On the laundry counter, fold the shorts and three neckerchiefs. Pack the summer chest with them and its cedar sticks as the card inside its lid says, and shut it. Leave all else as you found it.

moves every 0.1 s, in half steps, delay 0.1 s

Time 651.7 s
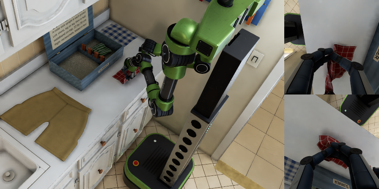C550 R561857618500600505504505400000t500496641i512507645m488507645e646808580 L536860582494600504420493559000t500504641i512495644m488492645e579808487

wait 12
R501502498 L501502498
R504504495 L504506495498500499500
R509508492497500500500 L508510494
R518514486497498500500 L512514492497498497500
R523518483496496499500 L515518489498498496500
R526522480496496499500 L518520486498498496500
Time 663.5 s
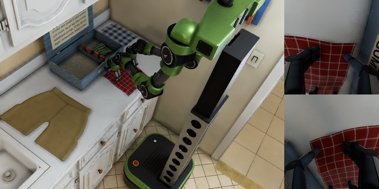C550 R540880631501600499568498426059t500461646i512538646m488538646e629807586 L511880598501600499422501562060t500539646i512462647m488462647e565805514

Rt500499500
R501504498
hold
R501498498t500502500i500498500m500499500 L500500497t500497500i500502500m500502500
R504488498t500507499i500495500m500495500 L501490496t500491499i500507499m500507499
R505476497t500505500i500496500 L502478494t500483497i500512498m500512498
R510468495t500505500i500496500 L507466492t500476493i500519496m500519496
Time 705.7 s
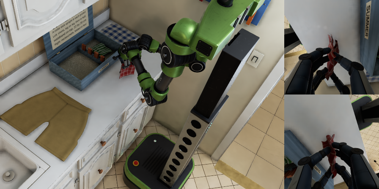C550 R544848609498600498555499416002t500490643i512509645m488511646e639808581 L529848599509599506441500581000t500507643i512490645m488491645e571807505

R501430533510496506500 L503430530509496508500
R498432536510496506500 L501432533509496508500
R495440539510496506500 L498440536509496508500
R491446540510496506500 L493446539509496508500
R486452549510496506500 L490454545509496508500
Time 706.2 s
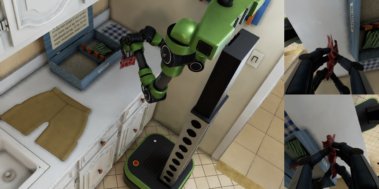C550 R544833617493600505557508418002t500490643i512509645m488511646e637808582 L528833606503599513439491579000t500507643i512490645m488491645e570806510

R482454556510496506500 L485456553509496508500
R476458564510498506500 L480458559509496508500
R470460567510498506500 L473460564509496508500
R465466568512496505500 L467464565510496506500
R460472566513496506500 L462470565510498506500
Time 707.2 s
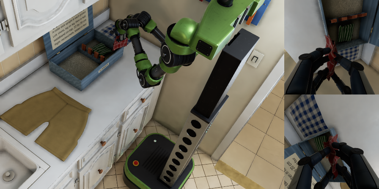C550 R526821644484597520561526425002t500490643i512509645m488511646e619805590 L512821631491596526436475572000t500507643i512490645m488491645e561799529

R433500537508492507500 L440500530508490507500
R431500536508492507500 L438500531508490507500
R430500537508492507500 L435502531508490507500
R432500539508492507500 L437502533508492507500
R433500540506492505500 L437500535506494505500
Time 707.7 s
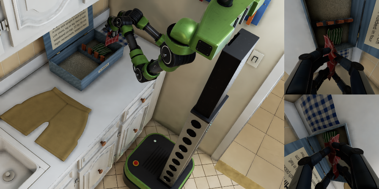C550 R510821653478595524564532430002t500490643i512509645m488511646e609801595 L498821639485594530432468566000t500507643i512490645m488491645e556794535

R436502540 L437500535505494504500
R435502541 L437500538
R436502542502498501500 L438502541502496501500
R435502544 L438504541
R436504542 L436504542
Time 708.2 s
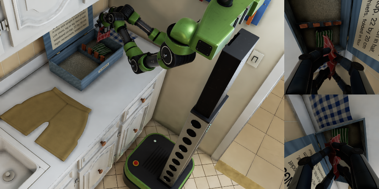C550 R495821662477594524566534433002t500490643i512509645m488511646e597794602 L483821648483594531430466563000t500507644i512490645m488491645e548786545

R439504542 L439504539502498501500
R448504535502498501500 L448502535
R461502527 L461502527
R478500516 L478502516500498500500
R492500506
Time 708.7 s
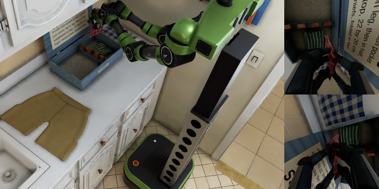C550 R484822670476594525566534433002t500490643i512509645m488511646e587785607 L472822655482593531430466563000t500507644i512490645m488491645e540774553

hold
R501500498499500502500
hold
R501500498
hold
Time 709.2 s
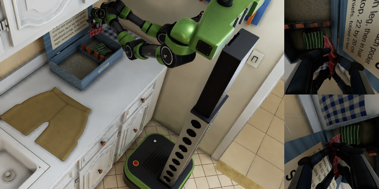C550 R484822670476594524566534433002t500490643i512509645m488511646e587785607 L472822656482593531429466562000t500507644i512490645m488491645e540774554

R503508497e499506502 L501508498e498508499
R503522497e499520502 L503522497e498522499
R503540497e499536502 L503540497e498538499
R501556498e499546502 L501556498e499546502
R501564498e500552500 L500564500e499550502
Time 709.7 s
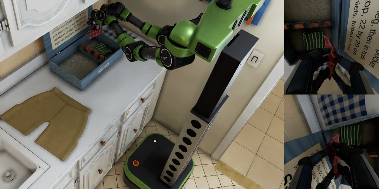C550 R484828670476594524566534433002t500490643i512509645m488511646e587790607 L472828655482593531429466562000t500507643i512490645m488491645e540779554

R501562498e499552502 L501562498e499552502
R501556498e499552502 L501556498e498552499
R501552498e499550502 L503552497e498552499
R501552498e499550502 L503550497e498550499
R501548498e499548502 L501548498e498550499
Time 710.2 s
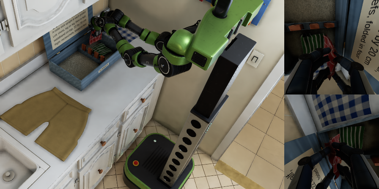C550 R484841670476594524566534433002t500490643i512509645m488511646e587802607 L472841656482593531430466562000t500507643i512490645m488491645e540791554

R503538500e499548502 L501540498e498550499
R503522500e499534502 Le498536499
hold
hold
hold
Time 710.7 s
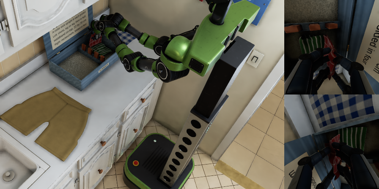C550 R484845670476594524566534433002t500490643i512509645m488511646e587809607 L472846656482593531430466562000t500507644i512490645m488491645e540798554

hold
hold
L500502497
hold
hold
hold
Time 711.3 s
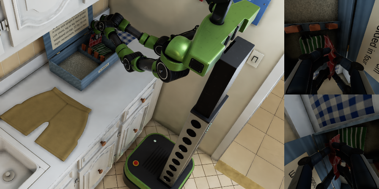C550 R484845670476594524566534433002t500490643i512509645m488511646e587809607 L472846655482593531429466562000t500507644i512490645m488491645e540797554

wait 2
R496504502498500499500 L495504503
R489508506497500497500 L488506508500500497500
R481512513497500495500 L481512513497500495500
R478518513495500493500 L480514514495500493500
R484520510494500495500 L485518511495500493500
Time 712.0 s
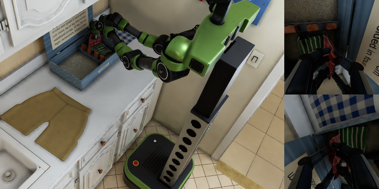C550 R482847672478595523567532433002t500490643i512509645m488511646e583804610 L470847657484594530429468563000t500507643i512490645m488491645e536790558

R493522505494500495500 L493520505494500495500
R505524497 L505524497
R515526492 L514526491
R519528487 L520526486
R520524486 L522524484
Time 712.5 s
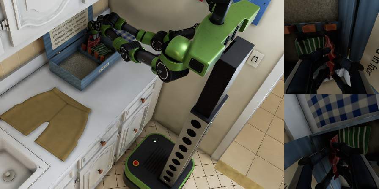C550 R481852672481596520568527432001t500491643i512509645m488510645e582803610 L469852658487596527428472564000t500507643i512490645m488491645e535786560

R522520484 L523522483
R526518483 L524518481
R527516481 L527516481
R528516480 L528514480
R527516481 L527516481
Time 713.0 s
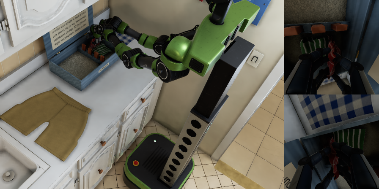C550 R486856669481596520568528432001t500491643i512509645m488510645e587809607 L474857654487595527428472564000t500507643i512490645m488491645e540796555

R526518483 L524518481
R522520484 L523520483
R520522486 L522522484
R520524486 L522526484
R520526486 L520526486
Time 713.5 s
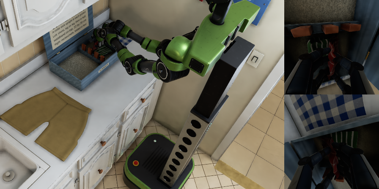C550 R491861665481596520568528432001t500491643i512509645m488510645e592814605 L479861651487595527428472563000t500507643i512490645m488491645e543803550

R520526486497500497500 L520526486498500496500
R520526486494502495500 L519524487497502495500
R519524487491504492500m500497499 L518526486492502491500
R519526487488506489500 L518526486489504488500
R518526489486508488500 L516524488488506487500
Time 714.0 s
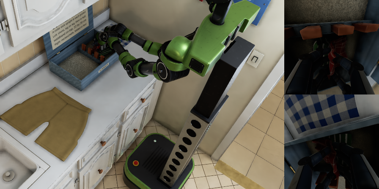C550 R495866663484597516568523430001t500491643i512509645m488509645e594815604 L484866648491597524428477565000t500507643i512490645m488491645e544804550

R518524489488508487500 L518524486488506487500
R515520489489506488500 L515520489489504488500
R511516491491504492500 L512516492492504491500
R508510494 L508510494
R504504498497502497500
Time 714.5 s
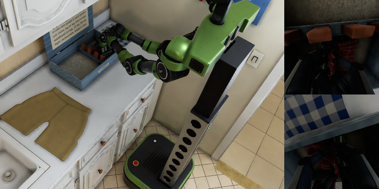C550 R498871660493599508566511425001t500491643i512509645m488509645e592813605 L487871646500599516429489569000t500507643i512490645m488491645e542801552

hold
hold
hold
R503502497 L503502497
R505504497t500501500i500499500m500499500 L504504495t500499500i500502500m500501500
R508504494t500496502i500504501m500504501 L508504494t500505501i500497501m500496501
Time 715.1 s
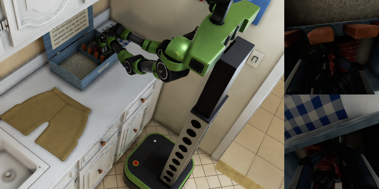C550 R499871660494600508565510425001t500491643i512509645m488509645e592813605 L487871646501599516429489569000t500507643i512490645m488491645e542801552

R509502492t500492502i500507501m500507501 L509502492t500508501i500495501m500494501
R512502489t500488502i500511501m500510501 L514502491t500513501i500490501m500489501
R516502488t500494501i500506501m500505501 L515500489t500507501i500496501m500495501
R518502486t500494500i500507500m500506500 L518500486t500508501i500494501m500493501
R518500486t500496500m500504500 L519500485i500496500m500495500
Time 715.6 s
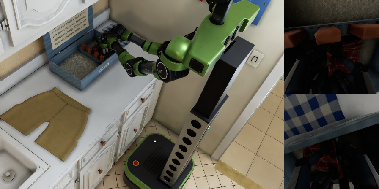C550 R501872659494600508565510425019t500481645i512517647m488518647e595816603 L489872644501599516429489569019t500518645i512483647m488483646e545805549

R518496486i500504500m500504500 L518496486t500504500i500496500
R516490488t500497500i500503500m500504500 L516490488t500503500i500496500m500496500
R514478491m500502500 L514478491
R508468494 L508468494
R505462497 L505464497
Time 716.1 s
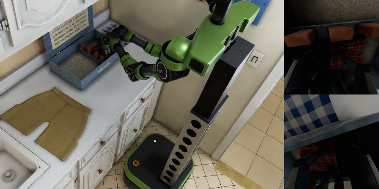C550 R504869656494599508565510425028t500476645i512522646m488523647e598818602 L492869642501599516429489569029t500524645i512478647m488477647e547809545

R503460497t500499500i500501500m500501500 L503460497t500501500i500499500m500499500
R501450498 L501450498
R501438498t500499500i500502500m500502500 L501438498t500501500i500499500m500499500
R501428498t500499500m500501500 L501430498t500501500
R501428498t500499500m500501500 L501426498t500501500i500499500m500499500
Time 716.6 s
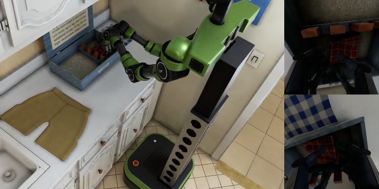C550 R505858656493599508565510425031t500475645i512524646m488524647e597817602 L493858642500599516429489569031t500525645i512476647m488476647e548809545

R501426498 L501426498t500501500
R501428498 L501428498
R501438498 L501440498
R501454498 L501454498
R501474498 L501472498
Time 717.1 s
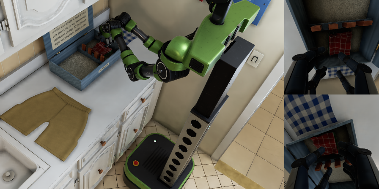C550 R505843656494599508565510425032t500474645i512525646m488524647e594815603 L493843642500599516429489569033t500526646i512476647m488476647e547807547

hold
hold
hold
hold
R509500511500506500500t500496500i500503500m500504500 L500498482497498500500t500501500i500499500m500499500
R517500529499514502500i500504500 L500496460497496500500i500498500m500498500
